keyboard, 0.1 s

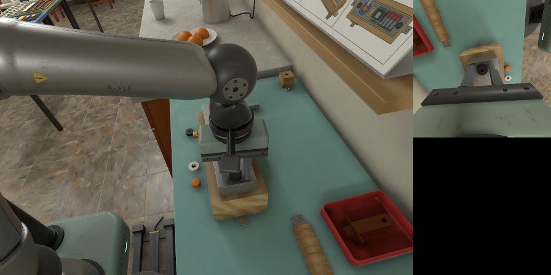R 5 393 277, 0 100 0, -100 0 -1, 32. Camera 524, -10 71 70, 99 13 0

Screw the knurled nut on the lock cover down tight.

> q12
